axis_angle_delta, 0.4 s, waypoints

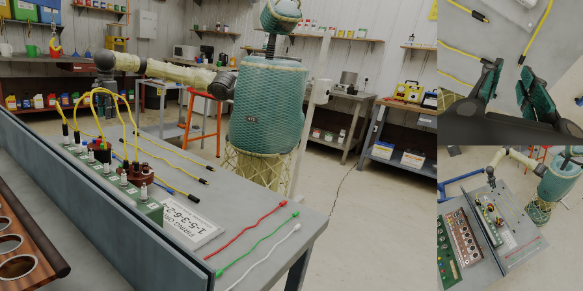R 578 -552 128, 0 1 -100, -8 -100 -1, 35. Base. Camera 1486 366 467, -87 -36 -34, -41 91 11

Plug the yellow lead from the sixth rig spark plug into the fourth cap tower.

position: 2.8 -3.4 -7.2; rotation: -0.44 0.09 -0.89 0.6; gripper: 3.4
base: 0.0 0.0 0.0
